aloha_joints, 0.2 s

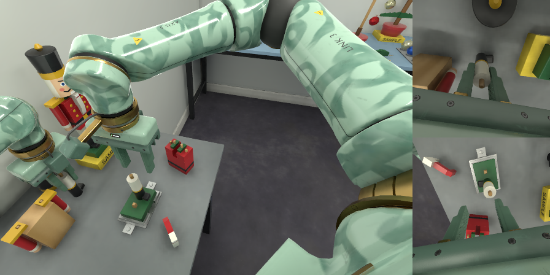R joints 118 29 -103 109 -108 96 -79, 471 -91 159, -1 2 -100, 79 61 0, 47. L joints 87 9 -73 63 107 -116 -60, 612 61 62, 0 1 -100, 52 -86 -1, 23. Torso joints 216. Base. Camera 185 -49 499, 54 -43 -72, -62 -78 0
[1.518, 0.162, -1.282, 1.101, 1.871, -2.026, -1.040, 0.21, 2.062, 0.504, -1.789, 1.903, -1.887, 1.674, -1.375, 0.42, 0.216, 0.000, 0.000, 0.000]

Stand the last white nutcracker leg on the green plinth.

[1.518, 0.159, -1.282, 1.095, 1.870, -2.027, -1.043, 0.12, 2.109, 0.632, -1.799, 2.021, -1.877, 1.703, -1.402, 0.42, 0.216, 0.000, 0.000, 0.000]
